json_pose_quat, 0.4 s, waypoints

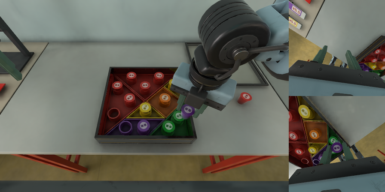R 391 -115 104, 0 0 -100, -49 -87 0, 35. L 429 342 177, 0 -1 -100, 42 -91 0, 60. Base. Head 0 55. Camera 211 0 418, 58 0 -82, 0 -100 0
{"right": {"position": [0.391, -0.115, 0.104], "rotation": [0.001, -0.967, 0.253, -0.001], "gripper": 0.035}, "left": {"position": [0.429, 0.342, 0.177], "rotation": [0.003, 0.977, 0.213, -0.002], "gripper": 0.060}, "base": [0.000, 0.000, 0.000], "head": [0.002, 0.958]}

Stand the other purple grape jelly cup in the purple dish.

{"right": {"position": [0.372, 0.045, 0.098], "rotation": [0.002, -0.966, 0.258, 0.000], "gripper": 0.033}, "head": [0.000, 0.956]}
